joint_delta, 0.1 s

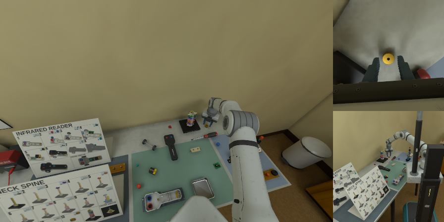R joints -40 69 57 -1 54 -161, 602 460 32, 1 0 -100, 37 -93 1, 37. Torso joints 559. Base. Head 50 46. Camera -25 212 796, 45 53 -72, 77 -64 0

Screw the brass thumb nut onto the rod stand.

R499514495500490501500 B500500500
